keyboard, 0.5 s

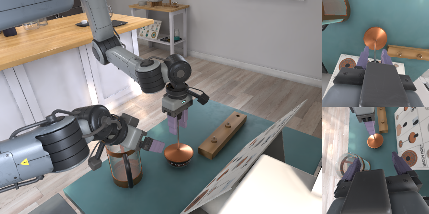R -68 422 507, 43 71 57, 80 0 -60, 94. L 30 483 640, 0 100 0, 69 0 72, 38. Base. Camera 636, -3 53 85, 100 6 0

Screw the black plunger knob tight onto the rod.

L> f6 q41 x22
